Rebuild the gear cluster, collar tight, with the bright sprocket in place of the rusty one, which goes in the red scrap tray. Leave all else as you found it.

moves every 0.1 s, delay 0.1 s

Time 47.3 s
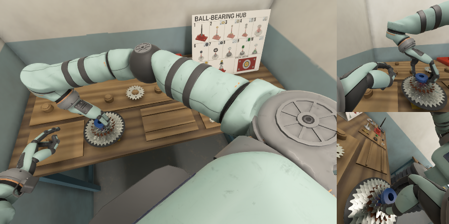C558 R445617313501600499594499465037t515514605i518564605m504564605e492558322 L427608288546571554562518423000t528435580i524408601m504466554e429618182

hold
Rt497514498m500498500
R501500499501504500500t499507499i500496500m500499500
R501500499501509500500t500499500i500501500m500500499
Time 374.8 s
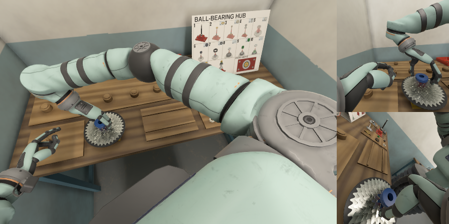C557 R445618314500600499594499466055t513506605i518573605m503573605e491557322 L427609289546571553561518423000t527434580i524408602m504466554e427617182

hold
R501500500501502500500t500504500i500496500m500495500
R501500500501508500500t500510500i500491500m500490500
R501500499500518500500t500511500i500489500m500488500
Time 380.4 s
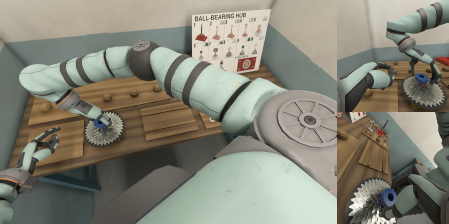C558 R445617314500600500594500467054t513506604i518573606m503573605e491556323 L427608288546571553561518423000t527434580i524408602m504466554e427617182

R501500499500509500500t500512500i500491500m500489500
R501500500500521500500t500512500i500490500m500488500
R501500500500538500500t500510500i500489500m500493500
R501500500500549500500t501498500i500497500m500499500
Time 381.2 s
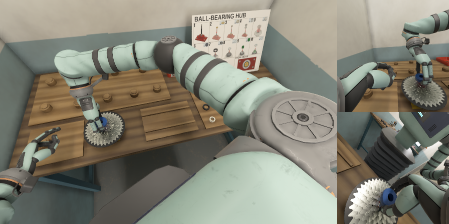C557 R445618314500600501520501402039t512513604i518564605m503565606e506560333 L427609288546571553561518423000t527434580i524408602m504466554e426618182

R501500500499553501500t502514498i499491499m500493499
R501500500499553501500e542495517
R501500500500553501500
R501500501500552500500m500492498
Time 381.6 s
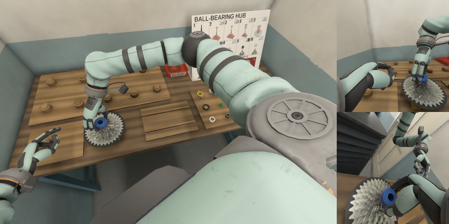C558 R445618314501600501435501424038t511514604i518564605m503565606e528558343 L427609288546571553561518423000t527434580i524408602m504466554e426617182

R501500500500549501500
R502501499500547501500e511490503
R502500498500547500500e509514500
R502500500500550500500
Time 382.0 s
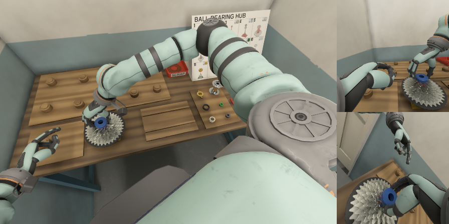C557 R445618314501600500403501478038t510514604i518565606m503566606e532553345 L427609288546571553561518423000t527434580i524408602m504466554e427617182

R501500500500552501500t505512498
R501500499501553501500
R501500499501553501500
R501500499501548500500
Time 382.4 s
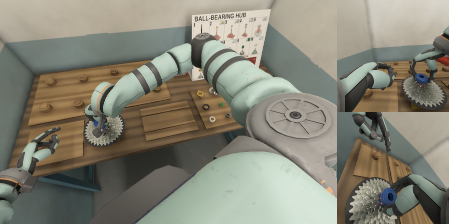C558 R445618314500600499415501553038t512514604i518565606m503566606e529562343 L427609288546571553561518423000t527434580i524408602m504466554e426617182

R501499499502529500500
hold
hold
Rm501493498
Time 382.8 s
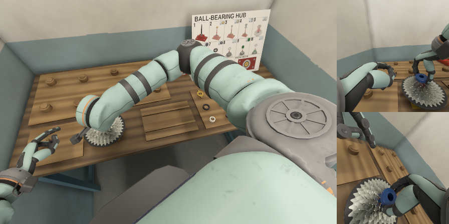C558 R445618314500600500439500579038t512514604i518564606m503565606e520565339 L427609288546571553561518423000t527434580i524408602m504466554e427617182

R501500499500495500500t501506499i500496499m500497499
R500500499500486500500t499500500i500501500m499500500
R501500499500470500500t500499500m500501500
R501500499500455500500t499499500i500502500m500503500
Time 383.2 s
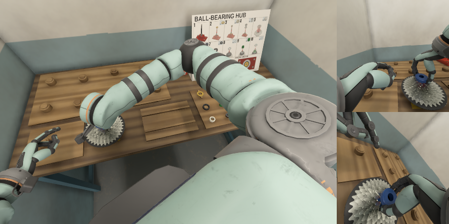C558 R445618314500600500427500568040t513513604i518565606m502565606e522564340 L427609288546571553561518423000t527434580i524408602m504466554e427617182

R501500500500449500500t499498500i500502500m500503500e529483511
R502500500499448499500t499497500i500503500m500504500
R501500499499449500500t500493500i500507500m500506500
R500500500499451501500t500495500m501505500
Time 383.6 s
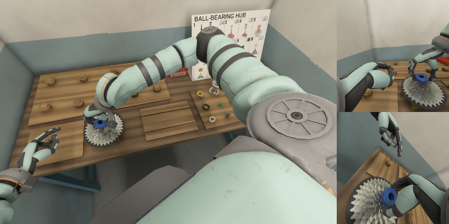C558 R445618313502600501400502499046t512510604i518569606m502569606e532558344 L427609288546571553561518423000t527434580i524408602m504466554e426617182

R500499501500452500500e494493500
R500499501500453500500i500501500
R500500499499451500500i500499500
R500499499499448500500
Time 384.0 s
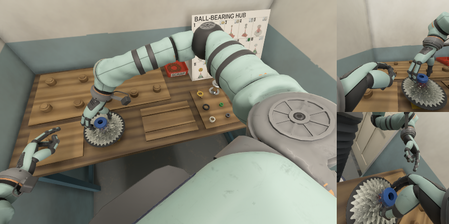C558 R445618314501600501426502433054t512506604i518574606m503573606e531555344 L427609288546571553561518423000t527434580i524408602m504466554e426617182

R500499498499447500500
R500500498499448500500
R500500499500448500500
R501500499501447500500
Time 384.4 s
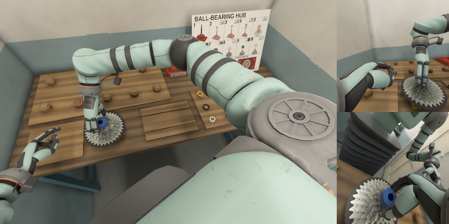C558 R445618314500600499507499400054t512506604i518573606m503573606e511561336 L427609288546571553561518423000t527434580i524408602m504466554e427617182

R501500499501447500500e457491475
R501500499502447500500
R501500499502447500500
R501500500502448499500
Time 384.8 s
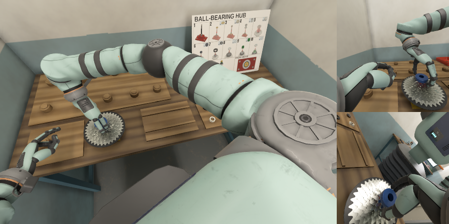C558 R445618313499600499570500429054t512506604i518573606m503573606e499559328 L427609288546571553561518423000t527434580i524408602m504466554e427617182

R500500500502462499500
R500500500502483500500
R501500500501496500500
R502500500
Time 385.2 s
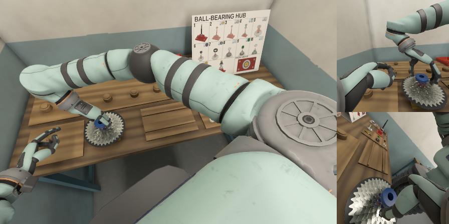C557 R445618314500600500594500466054t512506604i518573606m503573606e492558322 L427609288546571553561518423000t527434580i524408602m504466554e427617182

Rt501501500i500501500m500499500
R501500499501503500500t501507500i500495500m500494500
R501500499501509500500t500512500i500489500m500488500
R501500500500523500500t500512500m500488500
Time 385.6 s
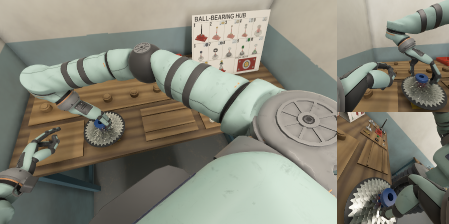C557 R445618314500600500593500463049t513509604i518571606m503570606e492558322 L427609288546571553561518423000t527434580i524408602m504466554e427617182

R501500500500540501500t500509500i500489500m500494500
R502500500500550501500t501500500i500498499m500498499
R502500500500553500500t503506499i499496499m500497498
R501500501500553500500t504512498i499493498m500496498e538504525
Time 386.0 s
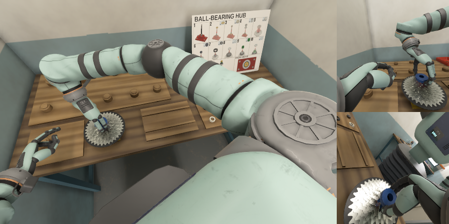C558 R445618313500600501546500411040t511512605i518564605m503564606e502560331 L427609288546571553561518423000t527434580i524408602m504466554e427617182

R501500501500553501500t504515498i499492499m500495499
R501500500500553501500i500491499m500493499
R501500500499553501500e544499520
R501500500499553501500
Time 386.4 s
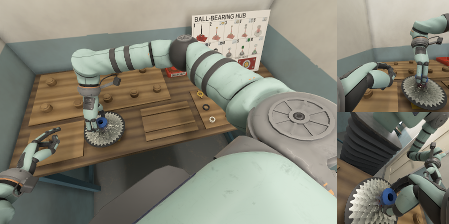C557 R445618314501600501478501403038t512514604i518564605m503565606e516561338 L427609288546571553561518423000t527434580i524408602m504466554e427617182

R502500500500553501500t503514498i499491498
R502500500500551500500
R502501500500547500500
R502501499500545501500e510488503
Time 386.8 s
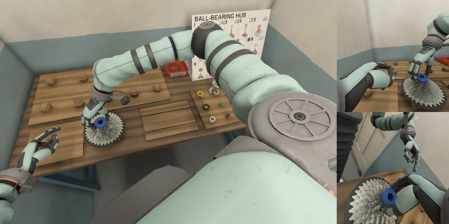C558 R445618314501600501416501446038t512514604i518564605m503565606e530555344 L427609288546571553561518423000t527434580i524408602m504466554e426617182

R502501498500546501500e509512500
R502501499500548500500
R501500500501551501500
R501500500501553501500t505513498m500491498
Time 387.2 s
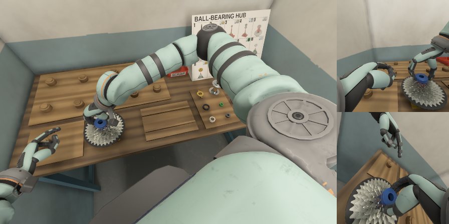C558 R445618314501600499401501514038t511514604i518565605m503566606e533557345 L427609288546571553561518423000t527434580i524408602m504466554e426617182

R501500499501553501500
R501500499501549500500
R500499499501531500500
hold
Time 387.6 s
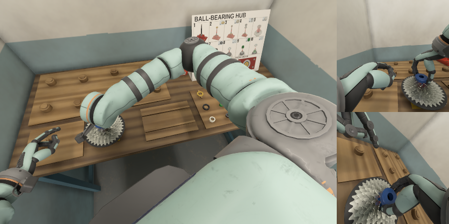C558 R445618314500600499438500578038t513514605i518564605m503565606e520564340 L427609288546571553561518423000t527434580i524408602m504466554e427617182

R501500499501502500500
hold
hold
R501500499500494500500t502510498i499493499m500494498
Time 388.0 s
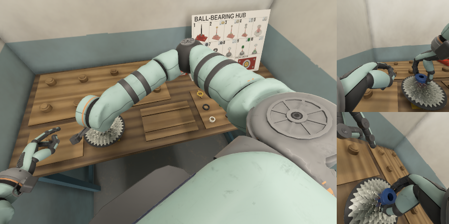C558 R445618314500600500439500579038t512514605i518564605m503565606e519564339 L427609288546571553561518423000t527434580i524408602m504466554e426617182

R501500499500486500500t501504500i500498500m500498500
R501500499500471500500t500499500i500501500m500501500
R501500498500455500500t499499500m501502500e530490511
R501500499500449500500t499498500i500501500m500503500
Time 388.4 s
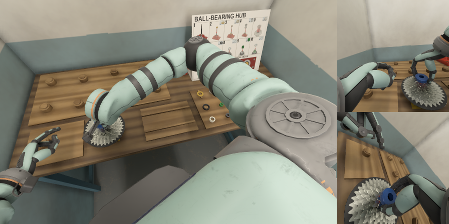C558 R445618314500600500416500555040t514513605i517566605m503565606e525563341 L427609288546571553561518423000t527434580i524408602m504466554e427617182

R501501499499448500500t499497500i500502500m500503500
R501501499499450500500t499494500i500505500m500506500
R501500500500453500500t499494500i500507500m501507500
R500500501500454500500t500496500i500507500
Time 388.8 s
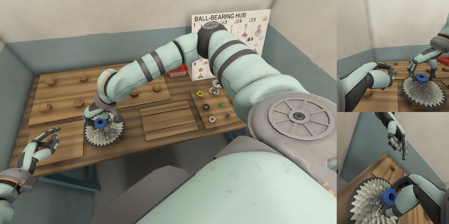C558 R445618313501600501402501481049t513509605i517570605m503570606e533555345 L427609288546571553561518423000t527434580i524408602m504466554e426617182

R499499502499453500500i500503500m501502500
R500499500499451500500i500499500
R501500498499449500500m500499500
R500499498499447500500
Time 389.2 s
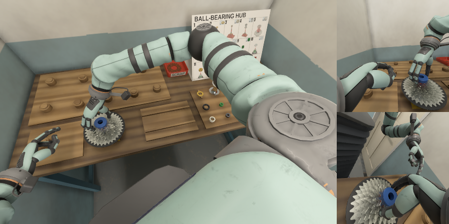C558 R445618314501600501439501420055t513506605i517574605m504574606e528556344 L427609288546571553561518423000t527434580i524408602m504466554e426617182

R500500498500447500500
R500500498501447500500
R501500499501447500500
R501500499501447500500
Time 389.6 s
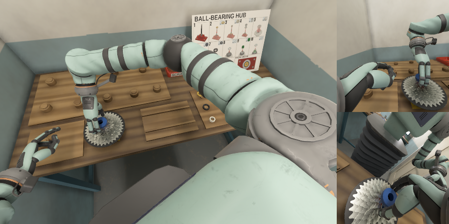C558 R445618314499600499525500403054t513506605i517573605m504573606e507560334 L427609288546571553561518423000t527434580i524408602m504466554e427617182

R501500499501447500500
R501500499502448499500
R501500500502448499500e473491478
R501500500502459500500
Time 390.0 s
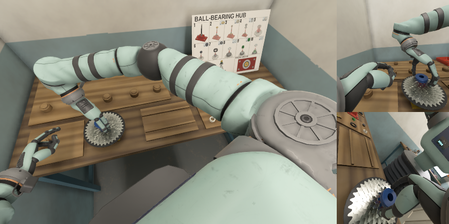C558 R445618313500600499581500442054t513506605i517573605m504573606e496559326 L427609288546571553561518423000t527434580i524408602m504466554e427617182

R501500500502480500500
hold
R501500500
hold
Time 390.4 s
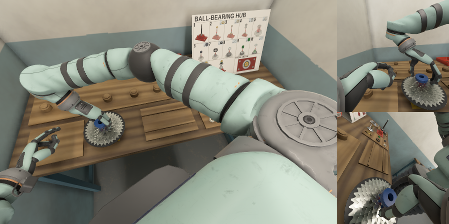C558 R445618314500600500594500467054t513506605i517573605m504573606e491557322 L427609288546571553561518423000t527434580i524408602m504466554e426617182

R501500499500503500500t500505500i500495500m500494500
R501500499500508500500t500511500i500489500m500489500
R501500500500522500500t500511500i500488500m500488500
R501500500500539500500t500511500i500490500
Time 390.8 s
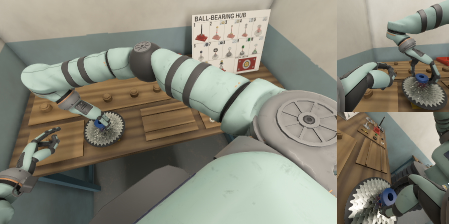C558 R445618314500600500590500457042t513512605i517566605m504566606e492557323 L427609288546571553561518423000t527434580i524408602m504466554e427617182

R501500500500550500500t500499500i500499500m500499499
R501500500500553500500t502504499i500497499m500497498
R501501500500554501500t502510498i499494498m500495498
R501501500500554501500t502514497i499491498e544504526
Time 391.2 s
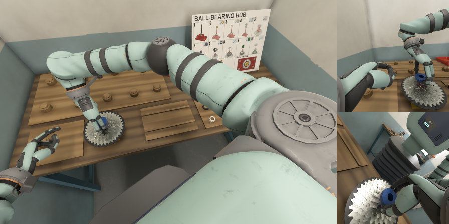C558 R445618313501600501537500407040t512512605i518564605m504565605e501559331 L427609288546571553561518423000t527434580i524408602m504466554e426617182

R501500500500554501500t502513498m500494499
R501500500500554501500t503514498i500491499m500493499
R501500501499554501500
R501501501500554501500e535483513
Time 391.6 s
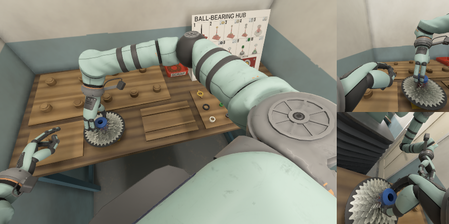C558 R445618314501600501458501409039t511513604i518564605m504565606e520560341 L427609288546571553561518423000t527434580i524408602m504466554e426617182

R501501501501552501500m500491498
R502501500500547501500
R502501498499544500500t506513498i498490498e510493503
R502501499499546500500e509516500
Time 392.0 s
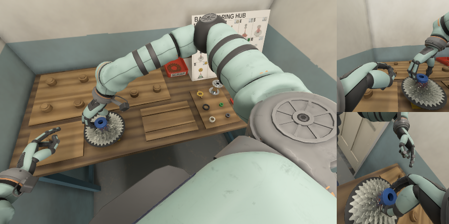C557 R445618314501600500407501462038t510514604i519564605m503566606e531551345 L427609288546571553561518423000t527434580i524408602m504466554e427617182

R502501500500548501500
R501500502501533501500
R501500503501514501500
R501501503
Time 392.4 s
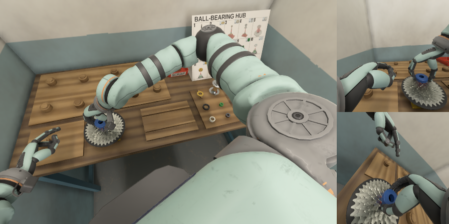C557 R445618313500600499401500515038t514514604i519563605m504566606e532557345 L427609288546571553561518423000t527434580i524408602m504466554e427617182

hold
hold
hold
R502500501501500502500
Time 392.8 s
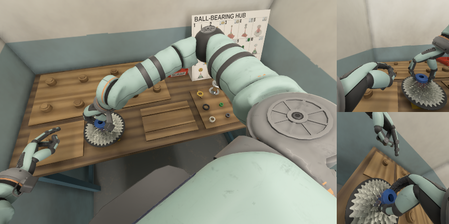C557 R445618313500600499401500516038t514514604i518563605m504565606e532558345 L427609288546571553561518423000t527434580i524408602m504466554e427617182

R502500500501500504500t501521495i499486497m500489497
Rt502532490i499478494m500485495
Rt503534489m500484495
Rt503533489
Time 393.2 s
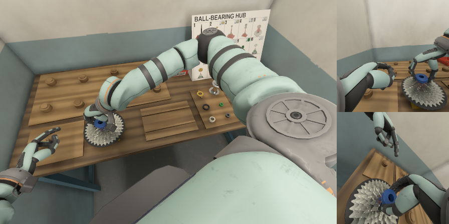C558 R445618313496600500401496516037t514514604i519563605m503565606e533559344 L427609288546571553561518423000t527434580i524408602m504466554e426617182

hold
R502500501501500501500
hold
hold
R501501501501505500500
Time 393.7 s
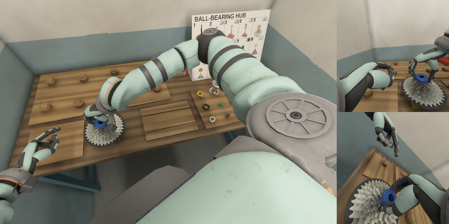C557 R445618313496600500401496516037t514515604i519563605m503565606e534559345 L427609288546571553561518423000t527434580i524408602m504466554e427617182

R501501501501509500500
R501501501500510500500
R501501501500510500500
R501501502501511501500
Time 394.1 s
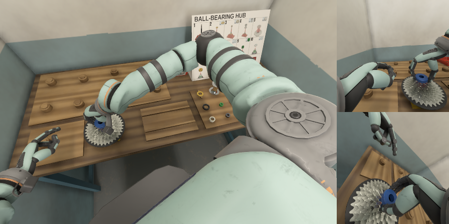C557 R445618313496600501403496526037t511515604i519562605m503566606e532561344 L427609288546571553561518423000t527434580i524408602m504466554e427617182

R501501501501511501500
R501500501500511500500
R501500501500511500500
R501501501501510500500t509533489i497478493m502483494
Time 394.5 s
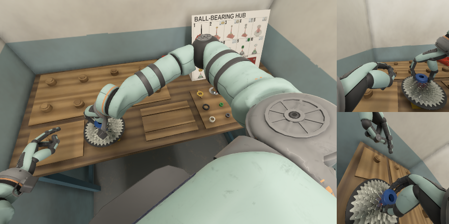C557 R445618313496600501408496540036t509515604i520562605m502565606e530563343 L427609288546571553561518423000t527434580i524408602m504466554e427617182

R502501502501510500500
R502501502500511500500
R502501501500511500500t511533489
R502501502501511500500
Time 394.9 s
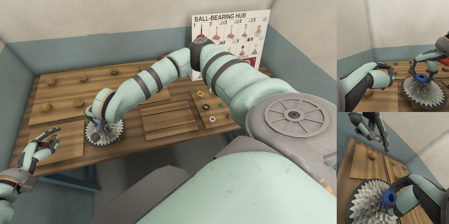C557 R445618313496600502415496553036t508515604i520562605m505566606e528564342 L427609288546571553561518423000t527434580i524408602m504466554e427617182

R502501502501511500500t513533489i496478493e491500497
R502500501500511500500
R502500501500512500500
R502501501500512500500t514533488
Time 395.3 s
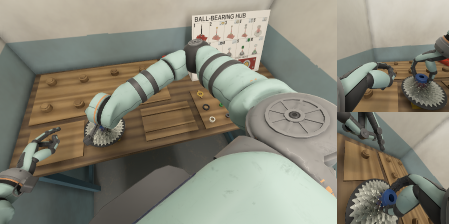C557 R445618313497600502424496565036t509515604i519562605m505566606e525565341 L427609289546571553561518423000t527434580i524408602m504466554e427617182

R502501501501511500500
hold
hold
R505500502500502499500t502531489i498480493
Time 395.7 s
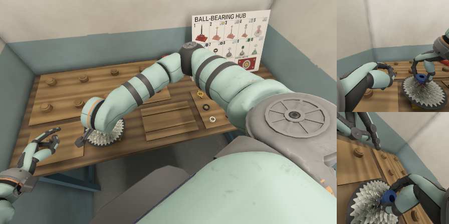C557 R444618313497600503433495574033t521517604i518560605m504566606e522566340 L427609289546571553561518423000t527434580i524408602m504466554e427617182

Rt497528490m500481493
R505500502
Rt495528490
hold
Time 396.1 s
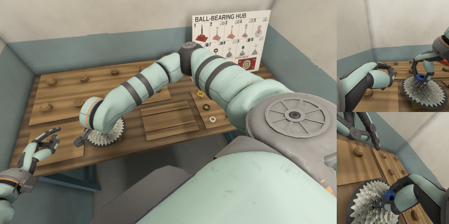C557 R445618313497600503433496574032t522518604i518560605m504566606e522566339 L427609288546571553561518423000t527434580i524408602m504466554e427617182

Rt494528490i498481494
R503500500500500500500
Rt493528490
Rt496530489i500481494m501484495
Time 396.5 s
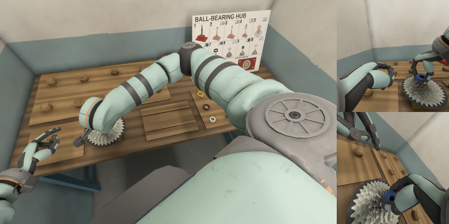C557 R444618313497600502433496574032t521518604i517559605m503566606e521566339 L427609288546571553561518423000t527434580i524408602m504466554e427617182

hold
Rt498529490
Rt497523493i498487496m500488496
Rt494506499i499500500m500497498
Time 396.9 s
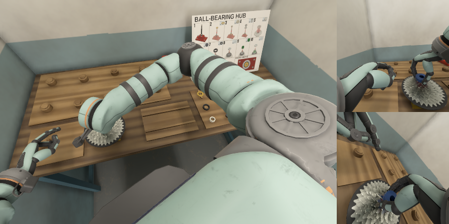C557 R444618313497600502433497574032t520518604i519559605m504566606e521566339 L427609288546571553561518423000t527434580i524408602m504466554e427617182

Rt493491501i499511501m500505499
Rt492488500i499513500m500507499
Rt492486500i499513500m500508500
Ri499507499m500504500
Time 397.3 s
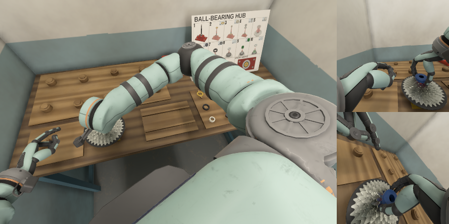C557 R444618313497600502433496574047t514510605i518570605m503571605e521566339 L427609288546571553561518423000t527434580i524408602m504466554e426617182

Rt499497500i500502500m500501500
Rt500501500i500499500
Rt501502500
hold
hold
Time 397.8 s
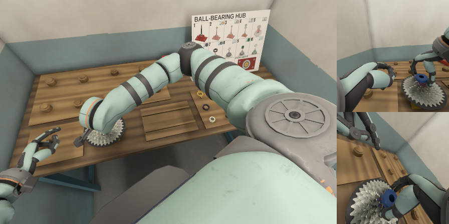C557 R444618313497600503433496574055t512505604i518573605m503573605e521566339 L427609288546571553561518423000t527434580i524408602m504466554e427617182

hold
hold
R500500499
R499500499501501500500
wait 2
R505500502498494499500
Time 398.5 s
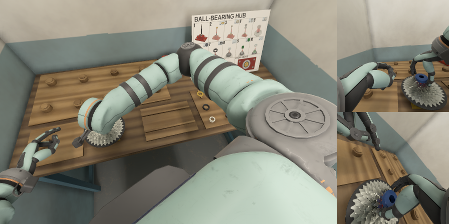C557 R444618313498600503434496575055t513506604i518573605m503573605e520566339 L427609288546571553561518423000t527434580i524408602m504466554e427617182

R509500504497486498500
R507500504498475498500
R503501501499465499500
R501501499500460500500
